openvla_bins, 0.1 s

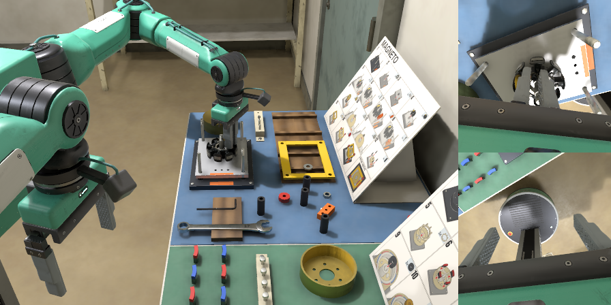R -192 130 607, 2 83 56, -32 54 -78, 110. L 5 -29 1219, 2 82 57, -51 50 -70, 12. Base. Camera 731, -2 -82 -57

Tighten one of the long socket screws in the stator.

128 128 128 128 128 128 255 128 128 129 127 91 103 49 128 128 128
